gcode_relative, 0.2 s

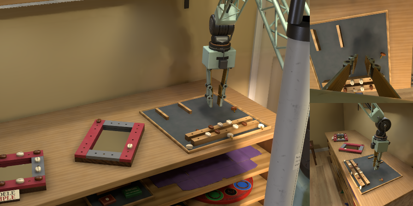R 905 -337 859, 0 1 -100, -26 -97 -1, 32. Camera -496 745 1681, 79 -44 -43, -48 -88 1

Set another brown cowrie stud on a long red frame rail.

G91 G1 X-12.2 Y-44.6 Z-0.7 A0.1 B-0.3 C-6.1 S31.8
